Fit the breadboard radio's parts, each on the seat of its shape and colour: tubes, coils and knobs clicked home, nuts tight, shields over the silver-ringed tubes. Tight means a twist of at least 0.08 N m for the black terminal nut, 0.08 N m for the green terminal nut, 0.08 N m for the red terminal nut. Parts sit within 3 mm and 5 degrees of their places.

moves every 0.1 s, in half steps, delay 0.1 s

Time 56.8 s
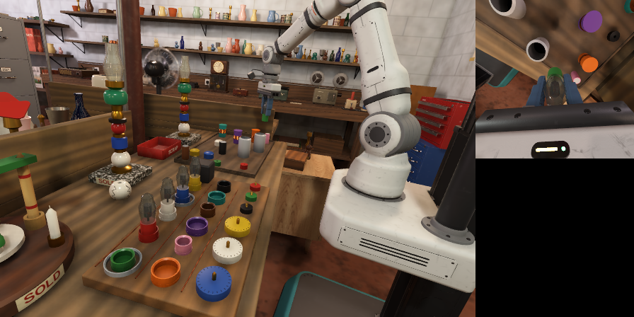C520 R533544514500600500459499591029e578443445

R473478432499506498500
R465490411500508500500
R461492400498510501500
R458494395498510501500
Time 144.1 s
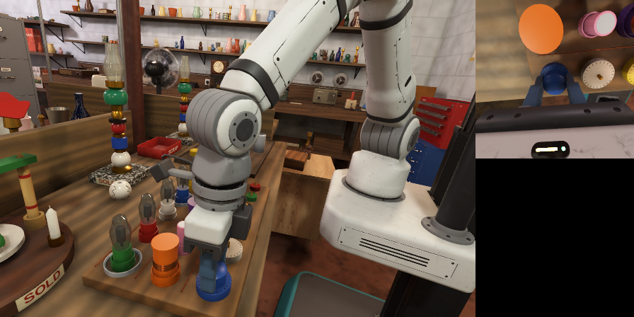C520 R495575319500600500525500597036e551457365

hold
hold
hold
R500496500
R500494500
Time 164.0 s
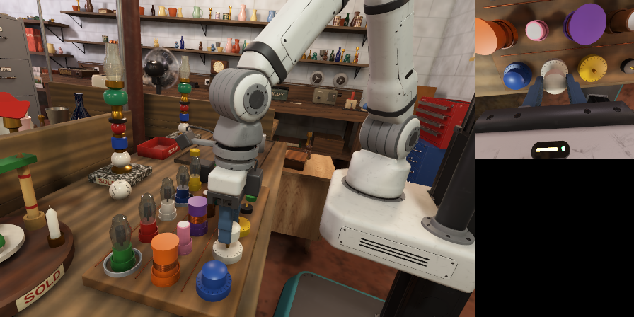C520 R500569338500600500525500597037e558448377

R500520500
R500516500
R500518500
R500520500
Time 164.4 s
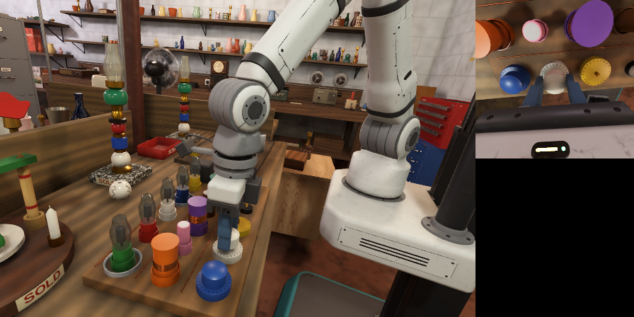C520 R500573338500600500525500597037e556449375

R500522500
R500520500
R500524500
R500528500
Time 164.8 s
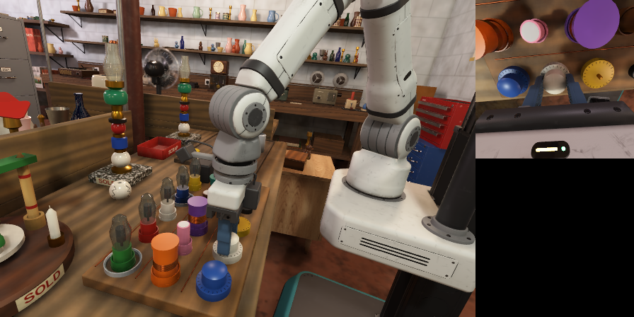C520 R500575338499600500525500597037e555450375

R500530500
R500528500
R500516500
R500504500
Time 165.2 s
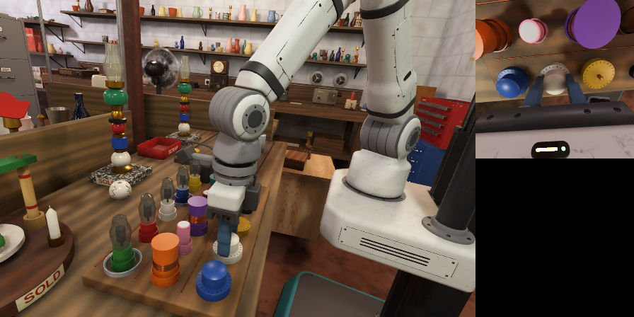C520 R500575338500600500525500597037e554451374

R500498500
R500494500
R500492500
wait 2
R500492500500500500510
hold
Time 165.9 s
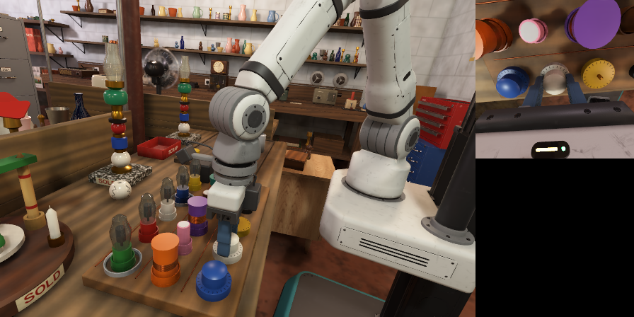C520 R500575338500600500525500597037e555450375

hold
hold
hold
hold
R501490502
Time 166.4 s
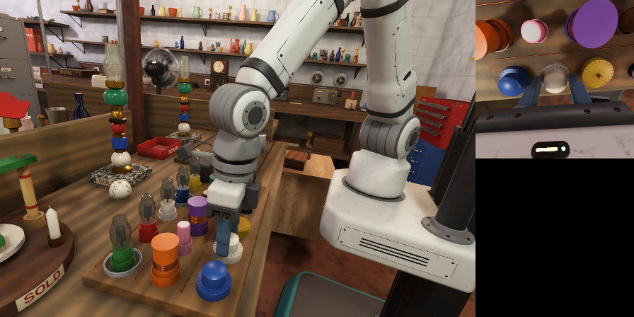C520 R500574338499600500525500597047e555450375

R500472500
R499446505500500500503
R496424516
R491414538
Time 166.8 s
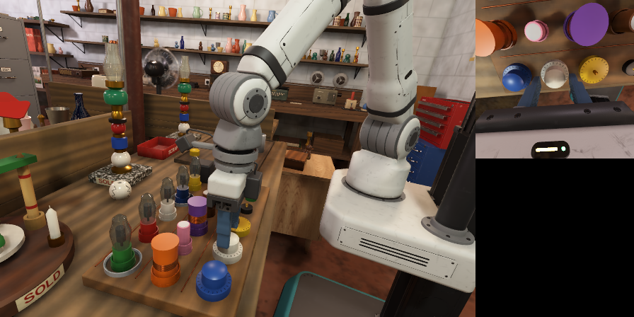C520 R500569338500600500525500597047e558448377

R484422563
R478440583
R475458597
R473474605
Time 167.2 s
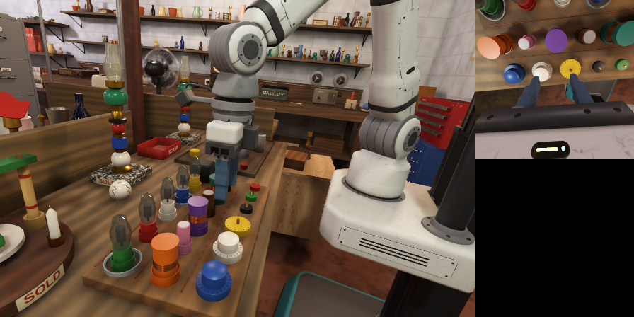C520 R496553350499600500525500597050e565441387

R472486608
R472496608
R472502608
R471506611
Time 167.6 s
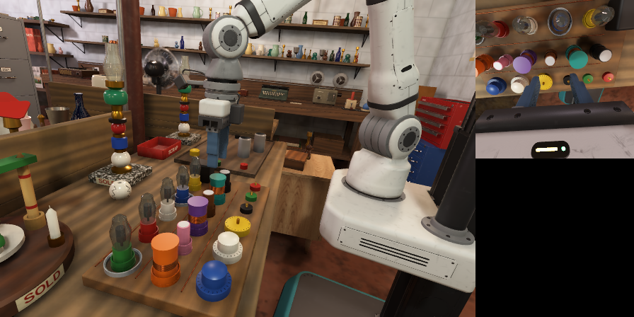C520 R490549373500600500525500597050e566440396

R470510609
R472512608
R472514608
R472512608
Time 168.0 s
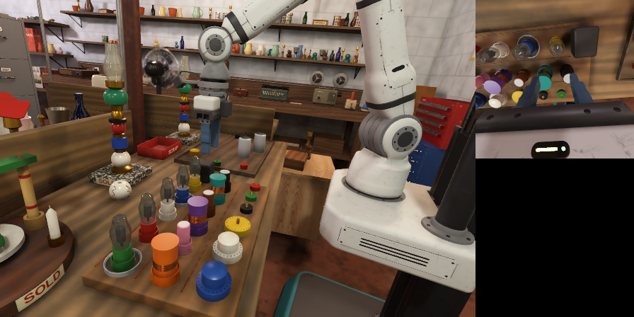C520 R484551396500600500525500597050e563441403

R470514609
R472516608
R471518606500500500500
R471518606
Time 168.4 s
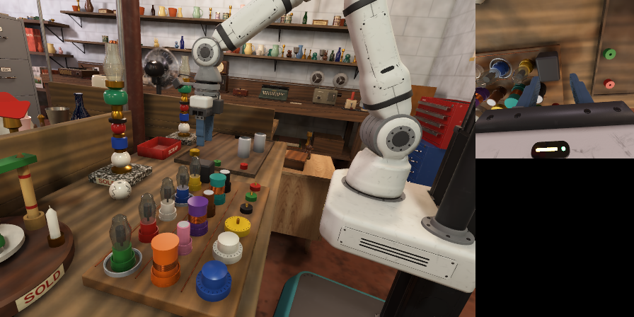C520 R478554419500600500525500597050e556444411

R471522606
R471526606
R473530605
R474534604
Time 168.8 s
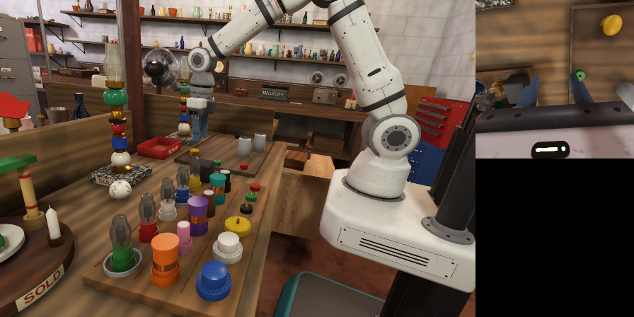C520 R472558442500600499525501597050e548449422

R473538603
R474544595
R476548584
R483544564
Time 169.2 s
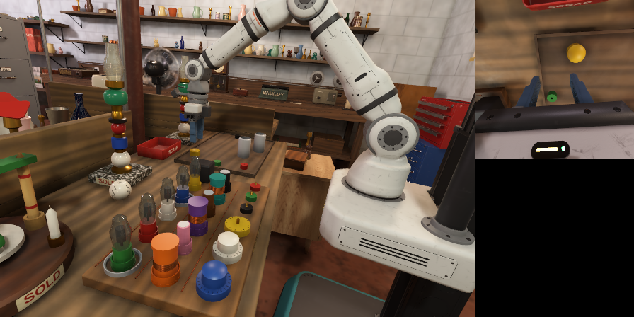C520 R467566464500600499525501597050e540459433

R489534544
R494522525
hold
hold
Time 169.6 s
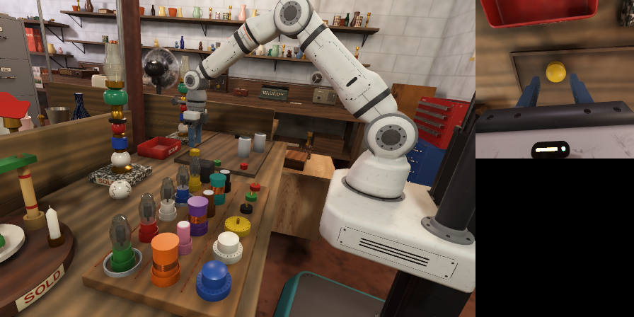C520 R464574475500600500525500597050e535466440

hold
hold
R500500500
R500502500
R500518500
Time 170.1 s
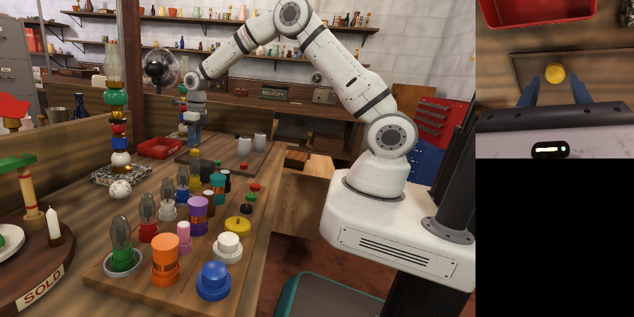C520 R464574474500600500525500597050e535466440

R501534502
R501540502
R500532500
R500518500
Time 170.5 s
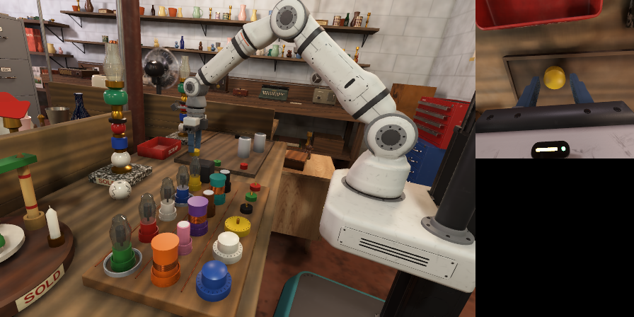C520 R464580475500600500525500597050e533468441

hold
hold
R500498500500500500460
R500500500500500500460
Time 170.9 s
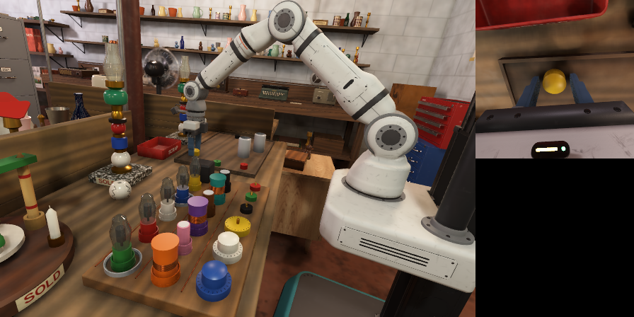C520 R464583475500600500525500597050e532470441

R500500500500500500460
R502500499500500500460
hold
hold
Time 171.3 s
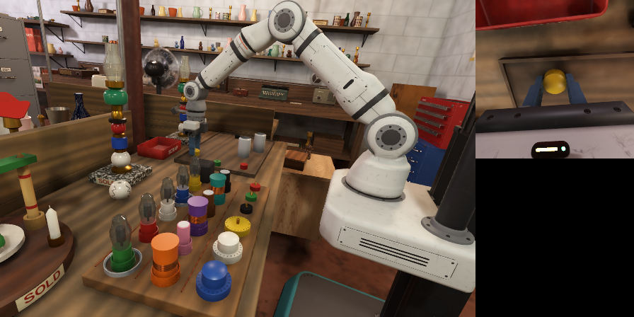C520 R464583475500600500525500597037e532470441

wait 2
R500482500
R501460497
R506438482
R513428464
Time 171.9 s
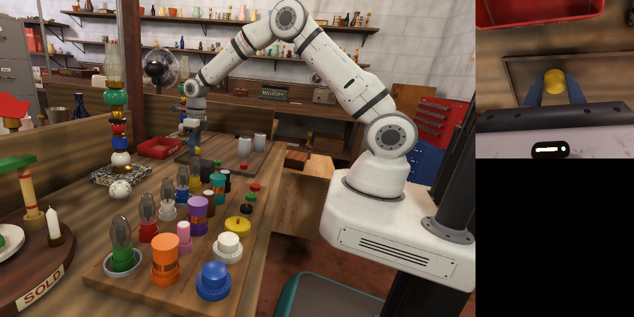C520 R464579475500600500525500597037e534468440

R520430441
R527438421
R531452409
R533464403
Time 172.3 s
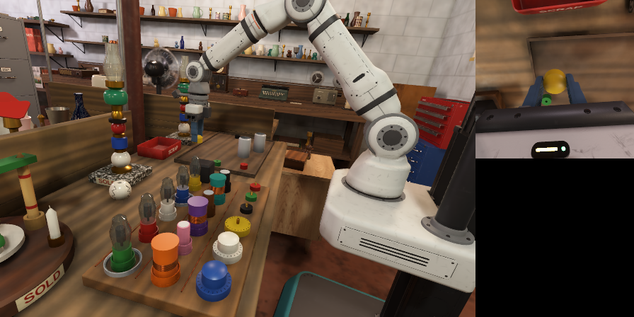C520 R468565463500600500525500597037e542457432

R534474402
R535478399
R535482399
R535486399
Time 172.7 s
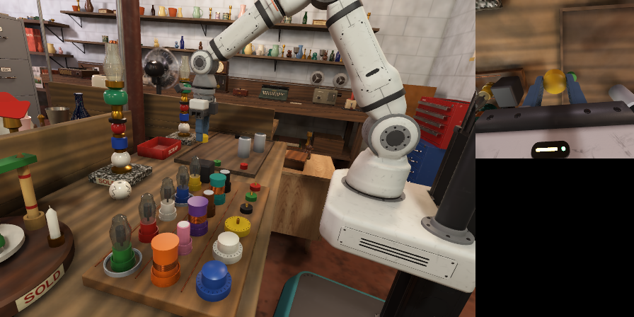C520 R475558442500600500525500597037e550448421

R535490399
R535492399
R534492398
R536492397
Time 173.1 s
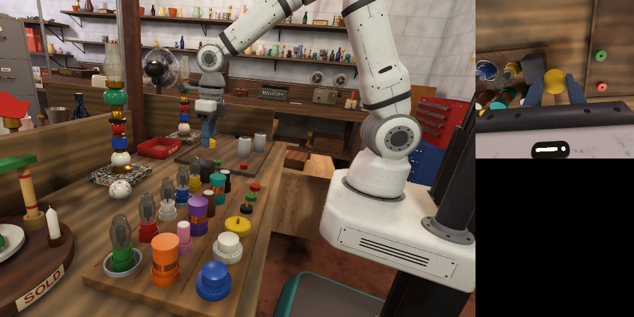C520 R483556418500600500525500597037e560442410

R537492398
R535494399
R532494399
R534496398
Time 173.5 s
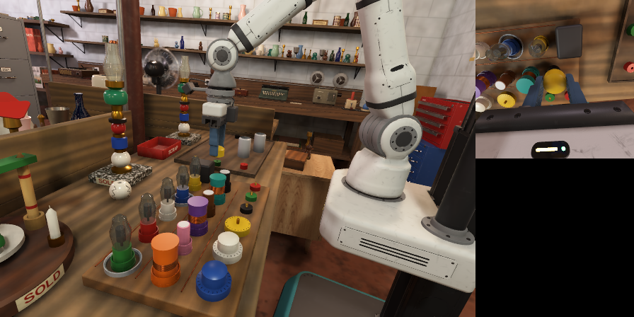C520 R490554399500600500525500597037e565440404

R535502399500500500500
R533514400
R531528404
R531542409
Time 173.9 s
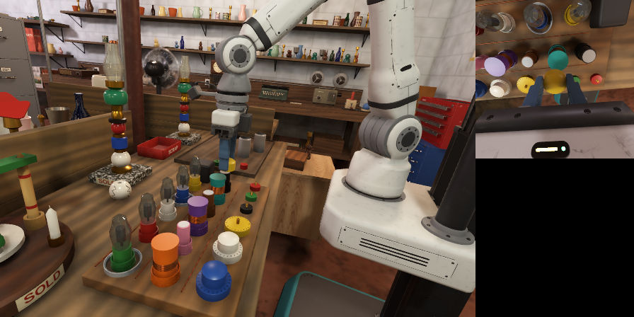C520 R498556375500600501525499597037e568439395

R527548421
R522550435
R514542454
R510530470
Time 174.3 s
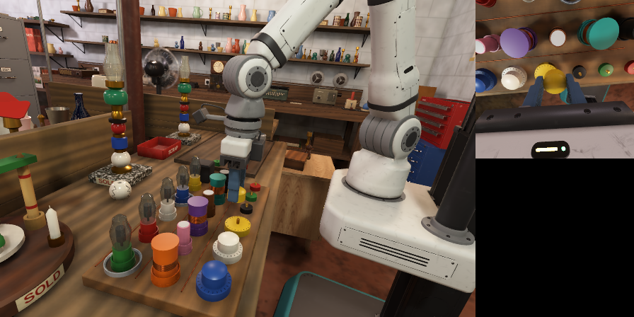C520 R503565360500600501525500597037e564441389

R505514485
hold
hold
hold
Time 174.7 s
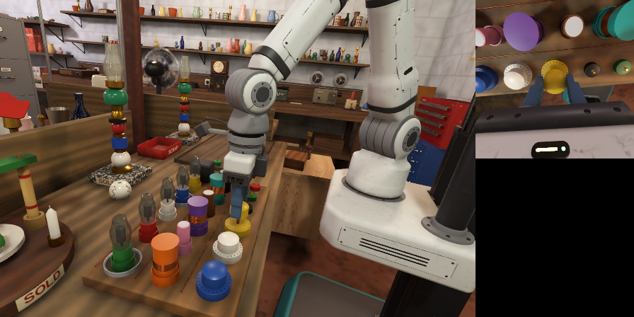C520 R504569356500600500525500597037e562443386

hold
R500508500
R500516500
R500520500
R500516500
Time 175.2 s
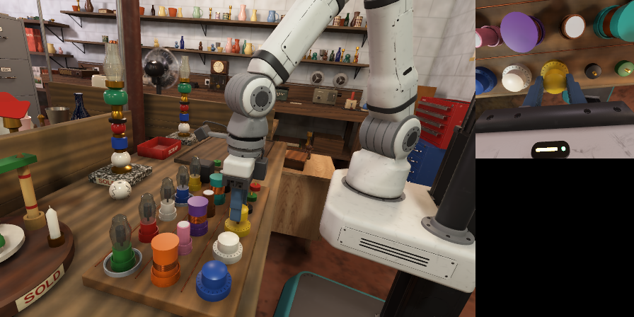C520 R504571356500600500525500597037e561444385

R500518500
R500520500
R500522500
R500520500
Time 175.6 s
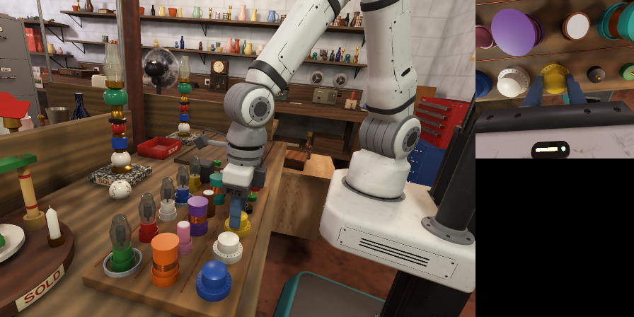C520 R504575356500600500525500597037e559445384

R500526500
R500530500
hold
R500524500
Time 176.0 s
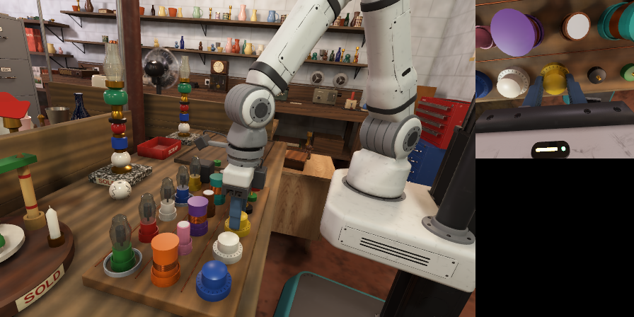C520 R504575356499600500525500597037e558445384

R500514500
R500504500
R500498500
R500494500
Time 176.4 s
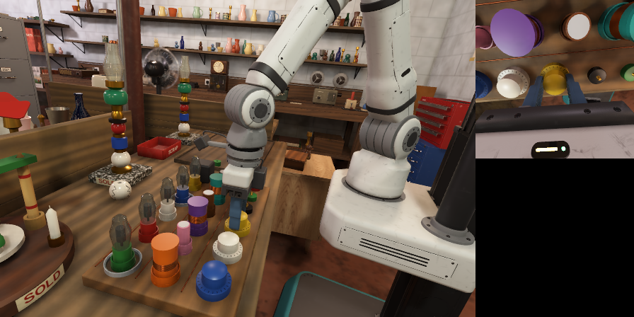C520 R504575356500600500525500597036e558445384

hold
R500496500
hold
hold
R500496500
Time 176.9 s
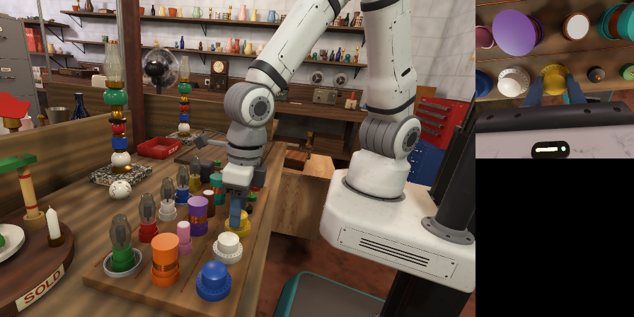C520 R504574356500600500525500597036e559445384

R500494500
hold
hold
hold
R500490500
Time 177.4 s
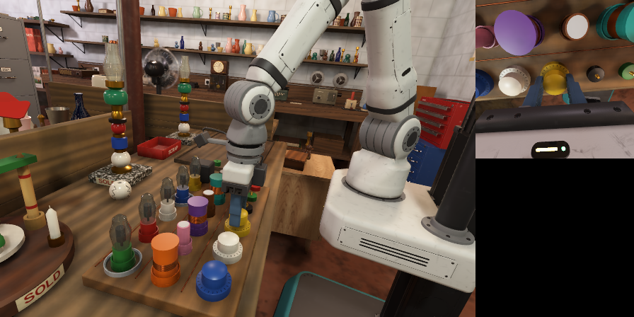C520 R504574356500600500525500597036e559445384

R500482500
R500478500
R500482500
R500488500
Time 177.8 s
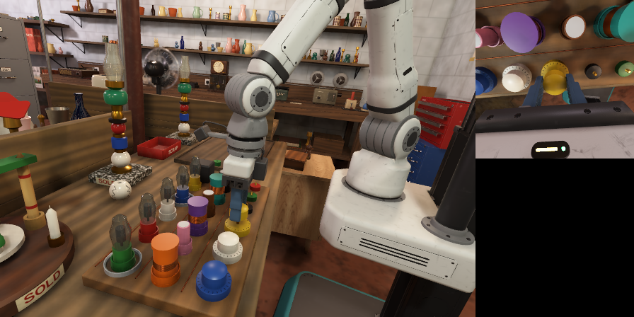C520 R504570356500600500525500597036e561444385

hold
hold
hold
R503508501
R503516501
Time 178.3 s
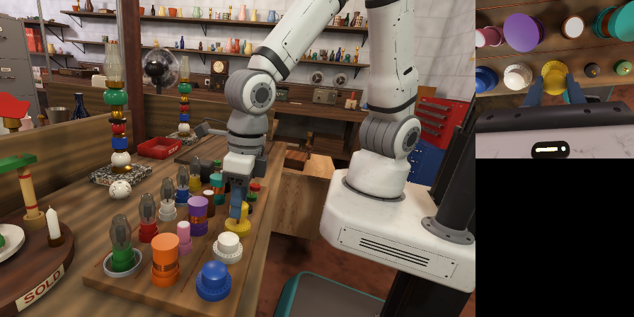C520 R504569356500600500525500597036e562443386

R502518499
R500516500
R500518500
R500520500
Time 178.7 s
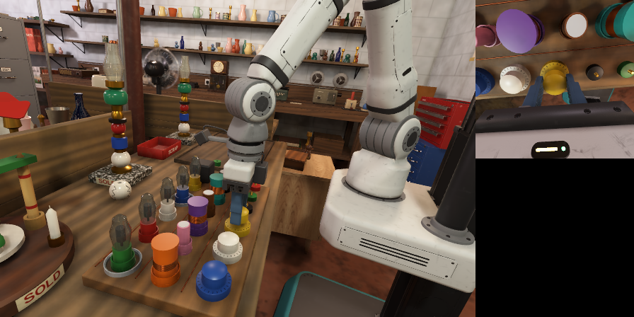C520 R504573356500600500525500597036e560444385

R500524500
R500524500
R500524500
R500528500
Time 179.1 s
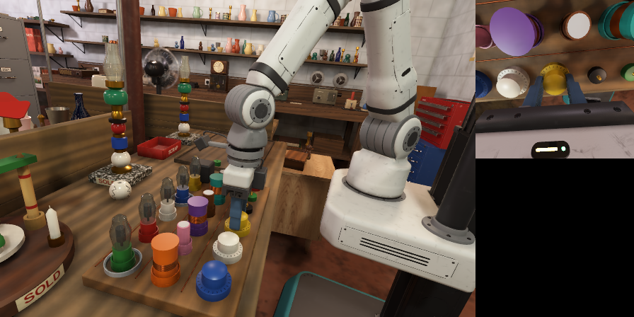C520 R504575356499600500525500597036e558445384

R500530500
R501526502
R500512500
R500500500
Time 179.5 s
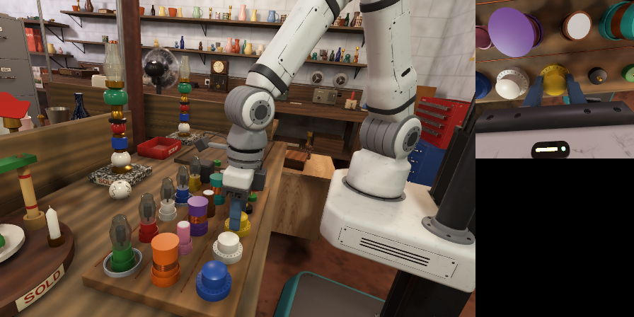C520 R504576356499600500525500597037e558446384

R500494500
R500490500
R500488500
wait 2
R500488500502500499511
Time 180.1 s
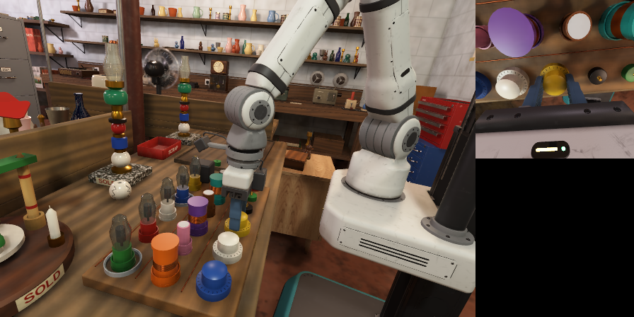C520 R504576356500600500525500597036e558446384

hold
hold
hold
R503494501
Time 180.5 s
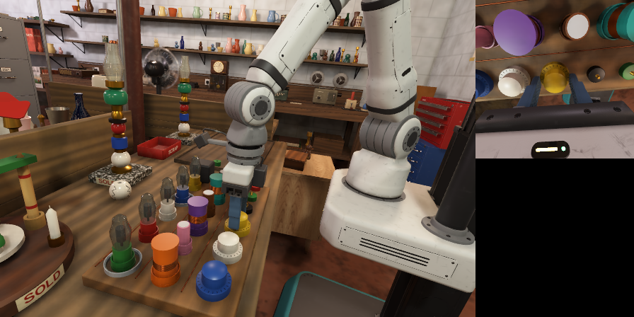C520 R504574356500600500525500597047e559445384

R503474501
R502458511500500500492
R500454528500498500500
R501458556
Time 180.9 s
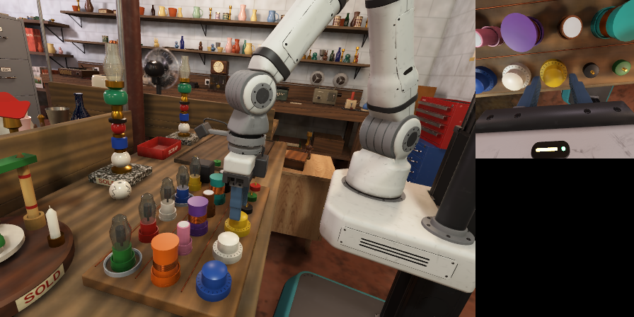C520 R504568357500600500525500597044e562443386

R501466583499496498500
R501476602499496498500
R503484610500496500500
R503488610501496502500
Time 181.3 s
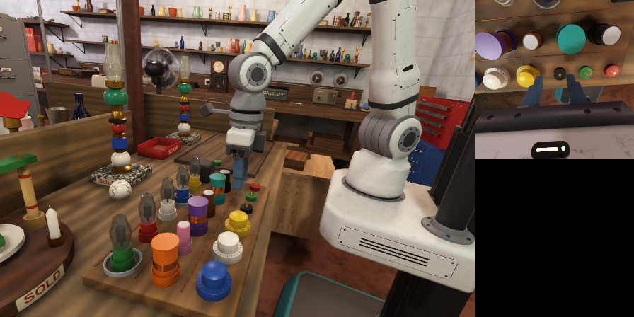C520 R504561375500600499522500597039e568439395

R502492611501496502500
R500496612502496499500
R500496612502494499500
R503498613
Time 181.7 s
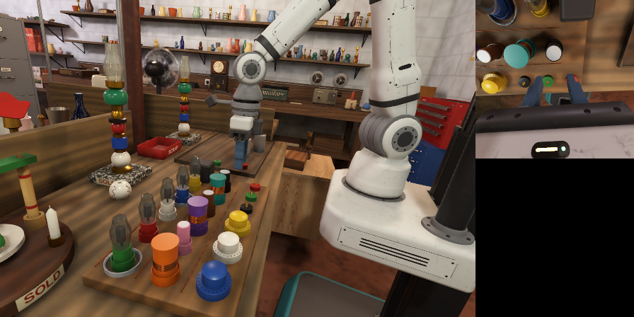C520 R505560399500600499520501598039e572437403

R503500613502496499500
R500502612502496499500
R500502612501494502500
R500500612
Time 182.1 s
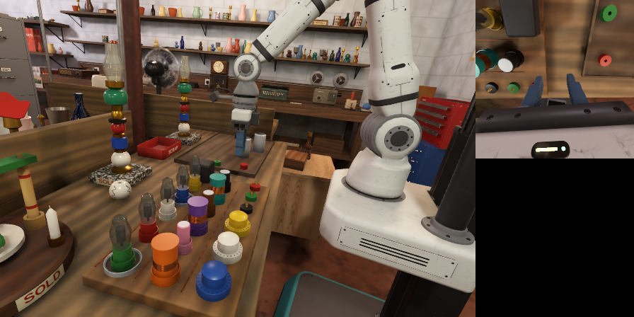C520 R505560423500600499516501599039e572437411

R501500614502496499500
R500500612502496499500
R500502612503496501500
R501500614503496501500
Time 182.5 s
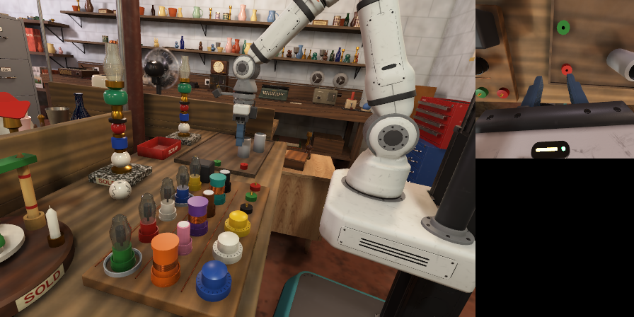C520 R505560447500600499513501599039e570438419

R499500615502494499500
R498500613
R500502612500496500500
R500502612500496500500
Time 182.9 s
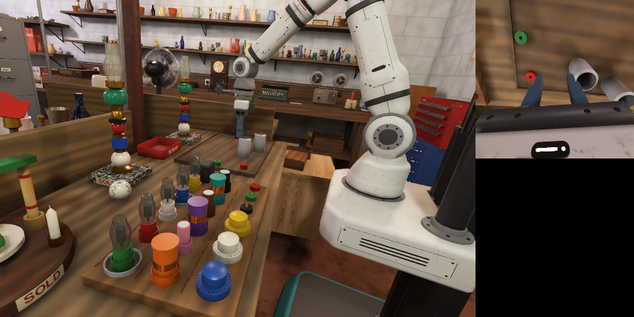C520 R505560471500600499510501599039e567442429

R501500614503496501500
R500500612503496501500
R500500612502496499500
R500500612500496500500
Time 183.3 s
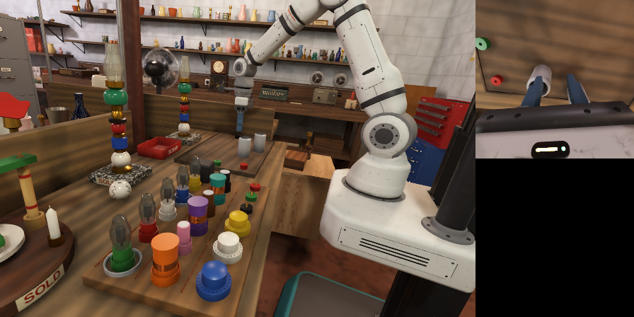C520 R506560495500600500507500600039e563447441

R500500612500496500500
R502504611503496501500
R500512612503496501500
R501524609500496500500
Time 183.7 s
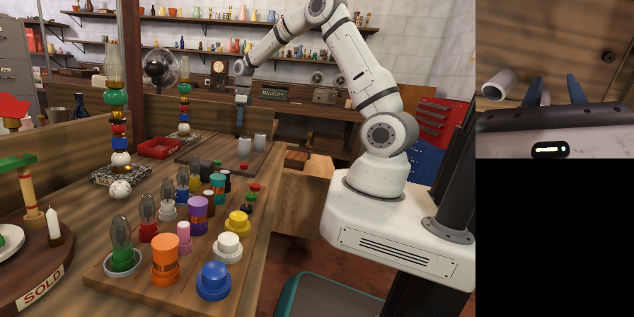C520 R506560518500600500504500600039e560455455

R500538605500496500500
R500550593503496501500
R500554582503496501500
R501548563
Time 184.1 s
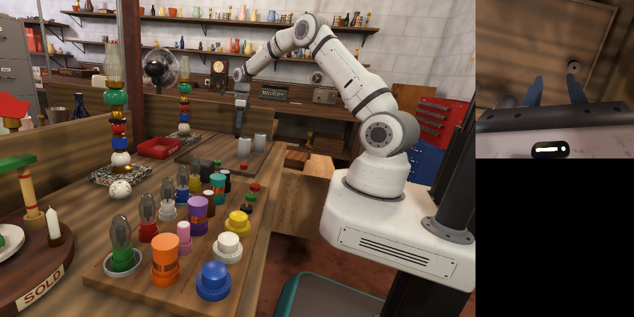C520 R506569539500600500501500600039e556469469

R500538542500498500500
R500522523
hold
R499502503
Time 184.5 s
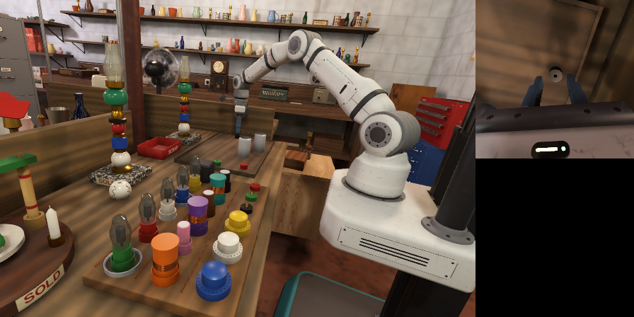C520 R506576548500600499500501600039e554480477

hold
hold
R502516499
R502530499
